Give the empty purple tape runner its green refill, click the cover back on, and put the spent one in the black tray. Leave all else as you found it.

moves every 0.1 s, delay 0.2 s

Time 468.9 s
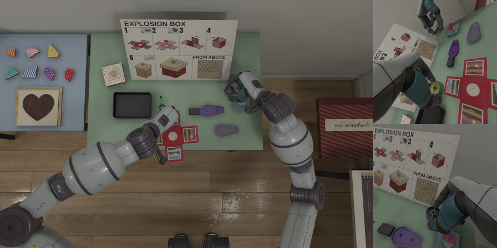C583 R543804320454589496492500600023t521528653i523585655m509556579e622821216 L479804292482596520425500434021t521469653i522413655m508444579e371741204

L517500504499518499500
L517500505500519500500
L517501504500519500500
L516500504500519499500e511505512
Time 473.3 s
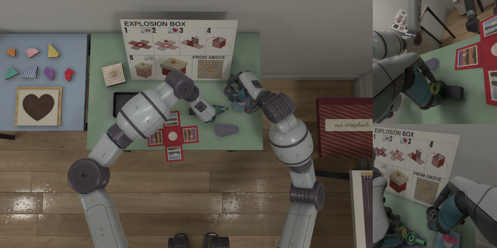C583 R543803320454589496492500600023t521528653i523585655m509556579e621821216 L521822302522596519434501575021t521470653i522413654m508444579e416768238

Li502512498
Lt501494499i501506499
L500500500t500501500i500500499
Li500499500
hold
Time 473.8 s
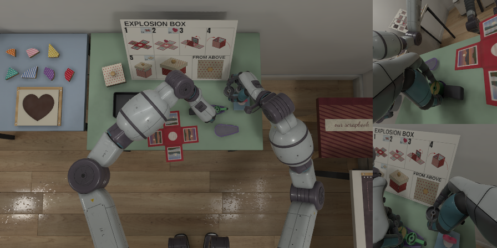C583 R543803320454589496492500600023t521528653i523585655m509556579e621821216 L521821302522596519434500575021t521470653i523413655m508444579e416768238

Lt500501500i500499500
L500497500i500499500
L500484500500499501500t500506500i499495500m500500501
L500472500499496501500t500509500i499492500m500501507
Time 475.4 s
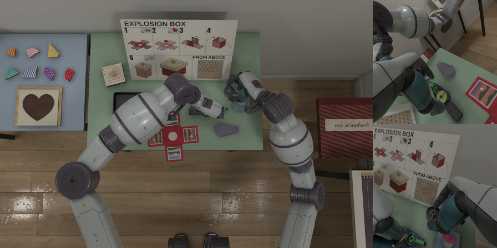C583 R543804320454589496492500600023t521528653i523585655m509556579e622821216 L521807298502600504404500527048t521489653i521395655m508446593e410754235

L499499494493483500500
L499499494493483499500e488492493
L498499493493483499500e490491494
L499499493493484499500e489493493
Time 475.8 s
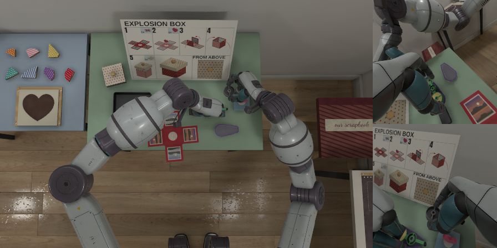C583 R543803320454589496492500600023t521528653i523585655m509556579e621821216 L521806295500600494400500502048t521489653i521395655m508446593e406750233

L499499494493484498500e489493493
L499502493493483498500
L499501493494483498500
L499501493494483497500
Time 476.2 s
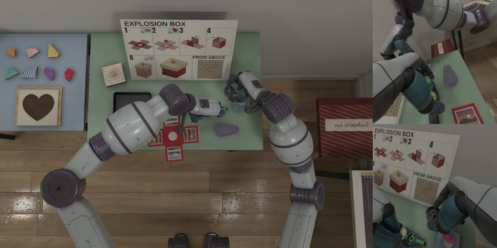C583 R543804320454589496492500600023t521528653i523585655m509556579e621821216 L520806292504599484403500477048t521489653i521395655m508446593e402747230

L499501493494483496500
L499503493494483496500e488493491
L500503494494484496500e489490491
L501503494494484495500
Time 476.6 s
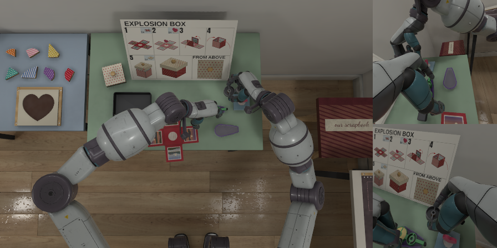C583 R543803320454589496492500600023t521528653i523585655m509556579e621821216 L520806289513596476412500452049t521489653i521395655m508446593e396745227

L500505494495483495500
L501504494495483495500
L501505494495483495500
L502506495496483495500e494484492
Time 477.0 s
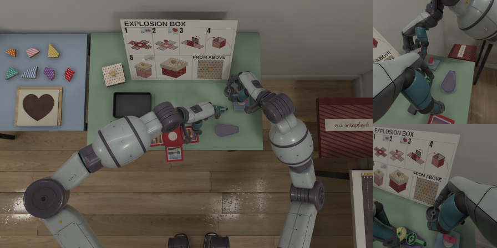C583 R543804320454589496492500600023t521528653i523585655m509556579e622821216 L521808286525593473427500432049t521489653i521395655m508446593e392741223

L502506495497483494500e497481493
L503505495497483494500e499480494
L502506495497483494500e501485496
L503507496497484494500e499493497
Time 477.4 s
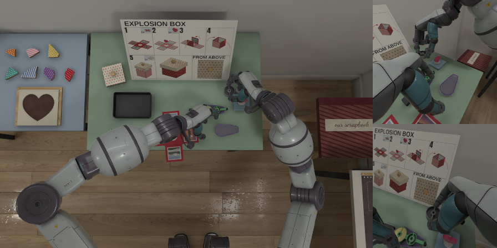C583 R543803320454589496492500600023t521528653i523585655m509556579e621821216 L522810284539589475446500416049t521489653i521395655m508446593e389735220

L503508496497484493500e495508498
L504508495497483493500
L505510496498483493500
L506510498499485494500
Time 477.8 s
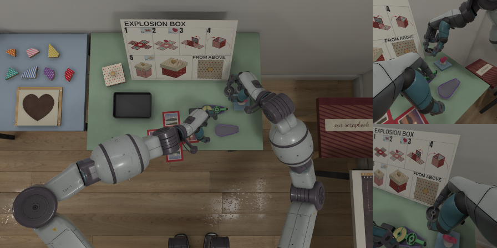C583 R543804320454589496492500600023t521528653i523585655m509556579e621821216 L524813282553583483469500405049t521489653i521395655m508446593e388732218

L505507499500491496500
hold
hold
hold
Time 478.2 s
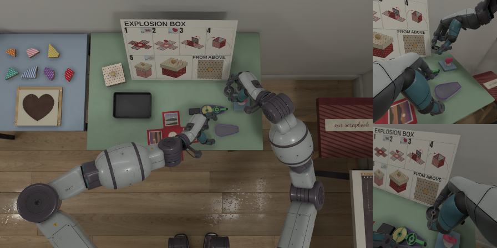C583 R543804320454589496492500600023t521528653i523585655m509556579e621821216 L527816281562578493488500401049t521489653i521395655m508446593e385747218

L505508500t500498500i500501500
L512515500t500495500i500504500e510510509
L514517500500501500500
L513513500t500495500i500504500
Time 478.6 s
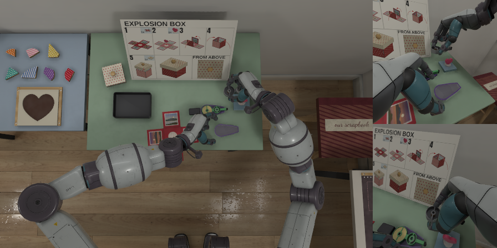C583 R543803320454589496492500600023t521528653i523585655m509556579e621821216 L528817281562578493489500401048t521489653i521395655m508446593e385749219

L509511499t500496500i500504500
L506507500t500496500i500505500
L504504500t500496500i500505500
Lt500496500i500505500
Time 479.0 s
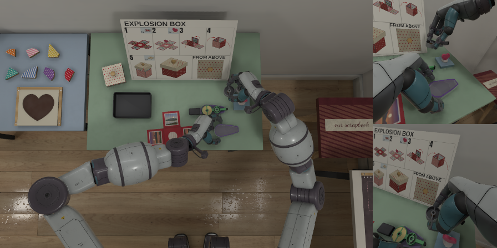C583 R543804320454589496492500600023t521528653i523585655m509556579e622821216 L533823281562578493488500401040t521483653i521400655m508446593e389753223

Li500505500
Lt499496500i500505500
Lt499496500i500506500
Lt499496500i500506500
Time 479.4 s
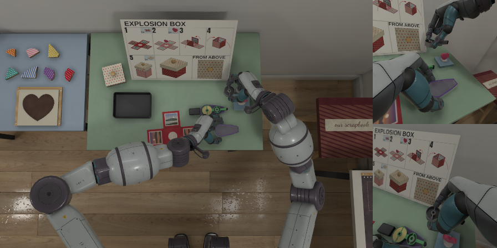C583 R543803320454589496492500600023t521528653i523585655m509556579e621821216 L534824281562578493488500401034t522480653i522405655m508446593e390754223

Lt500495499i501506499
Lt500483497i502517496m500500497
Lt501471494i504527493m500501496
Lt502467492i505530491
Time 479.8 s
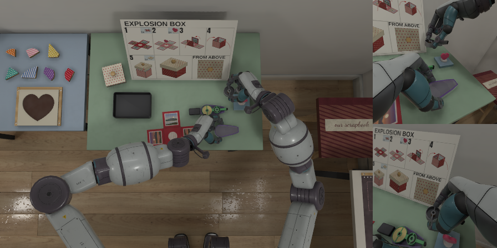C583 R543803320454589496492500600023t521528653i523585655m509556579e621821216 L534824281562578493488500401031t522479653i522409655m508446593e390754223

L499499501t502466492i505530492m500500496
L499489501i505531491m500500496
L498477504500501500500m500500496e499479498
L491471513m500500496e497470495
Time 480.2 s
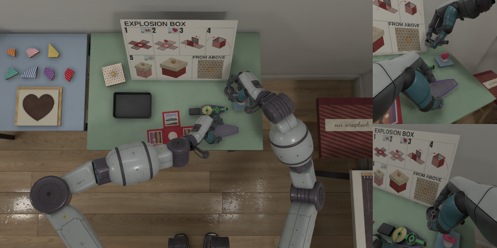C583 R543804320454589496492500600023t521528653i523585655m509556579e621821216 L534823281562578493488500401029t522477653i523411655m509446587e390754223

L484473524e498469494
L478483533m500500496e497476494
Re501501500 L476495536e499484497
L477505535m500499497e502491500
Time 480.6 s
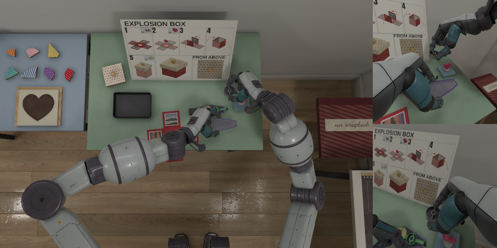C583 R543803320454589497492500600023t521528653i523585655m509556579e621821216 L529812289562578492487500401029t522477653i523411654m509446583e389744221

L481509530e502496501
L488512518e502502502
L494512508m500499499e501506502
L498508502e500505501
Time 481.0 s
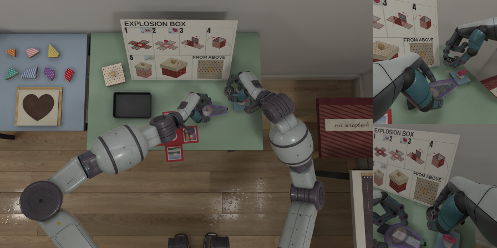C583 R543804320454589496492500600023t521528653i523585655m509556579e622821216 L520815302562578491487500401029t522477653i523411654m509445580e390739221

hold
hold
hold
L500500500501499500500
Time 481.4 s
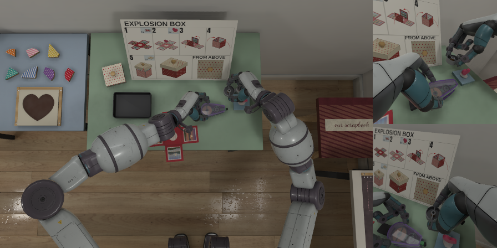C583 R543803320454589496492500600023t521528653i523585655m509556579e622821216 L520817303562578492487500401030t522477653i523411654m509444579e390740221

L500501500502499500500
L501502499503500499500
L501503499
L500506499
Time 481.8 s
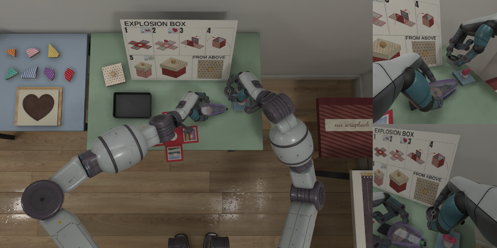C583 R543804320454589496492500600023t521528653i523585655m509556579e622821216 L520817304562578494488502401030t522477653i523411654m509444579e389742221

L500505500
L500506500
L500506501
L500506500t504467492
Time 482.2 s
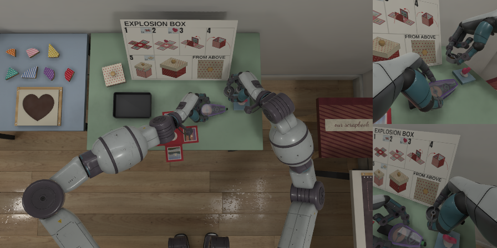C583 R543803320454589496492500600023t521528653i523585655m509556579e622821216 L520820303563578495487503401030t522477653i523411654m509444579e388746221

L500506500
L500506500
L500507500
L500508500e501502501
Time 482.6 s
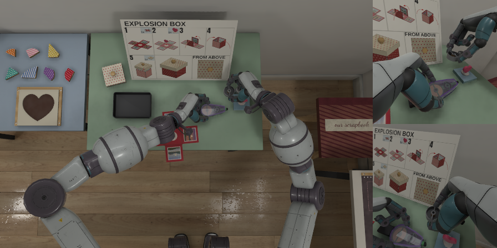C583 R543803320454589496492500600023t521528653i523585655m509556579e622821216 L520822303563578495487503401030t523477653i523411654m509444579e388747221

L500510500
L500512500
L500514500
L501515500t499468492
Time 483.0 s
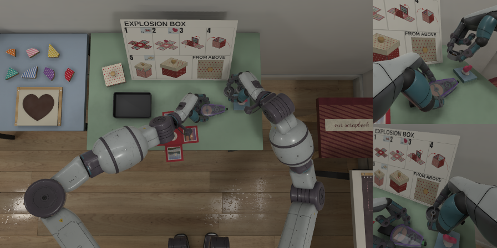C583 R543803320454589497492500600023t521528653i523585655m509556579e622821216 L520822303563577495487504401029t525477653i523410654m509444579e389747222

L501517500
L501519500
L500502501500500500500
L501501501499500501500
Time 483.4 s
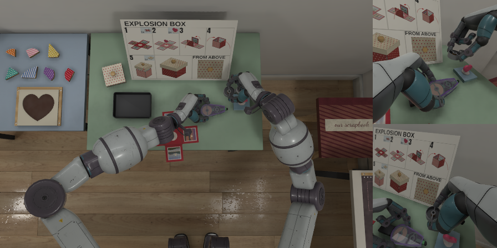C583 R543803319454589497492500600023t521528653i523585655m509556579e622821216 L520823303564577495487504401029t526477653i524411654m509444579e388749222

hold
hold
hold
hold
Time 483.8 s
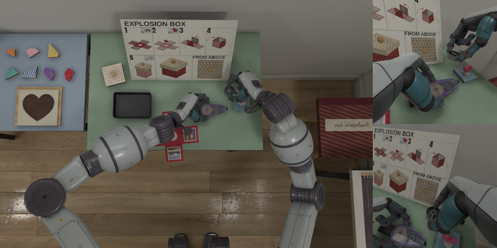C583 R543803320454589496492500600023t521528653i523585655m509556579e622821216 L520822304563577495487504401029t524477653i523411654m509444579e388748222

L500502499t501477496i503522495
L500500499t500493499i501507499
L501500499t500501500i500499500
L501500499500500501500
hold
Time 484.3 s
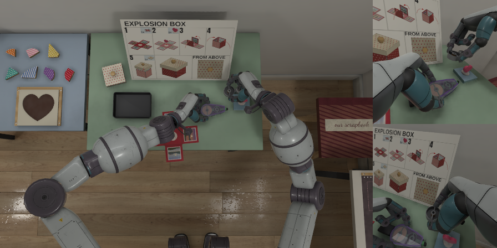C583 R543803320454589496492500600023t521528653i523585655m509556579e622821216 L520822304563577495487504401031t524478653i523410655m509444579e388748221

L500500500t500501500i500500499
Lt500503500i500498500
R498500500 L500497500t499506500i499493500m500501505
R487500498 L500484500t498508500i499489501m500502508
R473500497 L498471498t498508500i499489500m500502509e498477495
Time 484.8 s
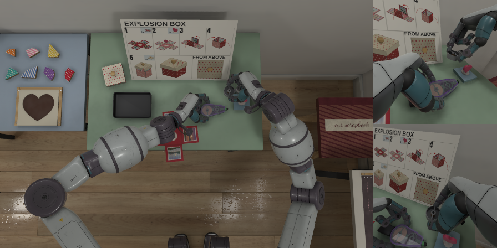C583 R543803320454589496492500600023t521528653i523585655m509556579e622821216 L520822303562578495487504401035t524481653i523407654m509444579e389748222

R460500495500499500500 L489464490m500500508e489471487
R452501494e473502511 L478466481499499500500t499502500m500499506e479473477
R449499494500499500500e471502512 L469473474m500499504e471480470
R448502494500498499500t502508499i501492498e470503513 L465486468e467490465
